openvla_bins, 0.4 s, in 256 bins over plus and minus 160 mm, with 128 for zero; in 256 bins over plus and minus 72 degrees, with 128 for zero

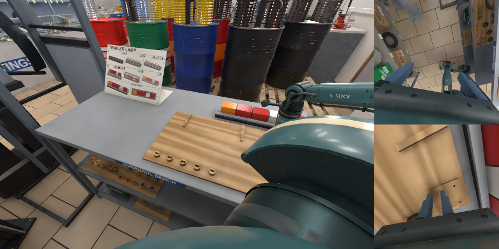R 363 54 607, 1 76 65, 51 -57 65, 20. L -515 113 52, 1 76 65, 77 -42 48, 110. Base. Head -40 40. Camera 476, 0 -76 -65

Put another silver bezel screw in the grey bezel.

128 135 133 127 128 128 46 128 128 128 128 128 128 255 128 128 128 128 128
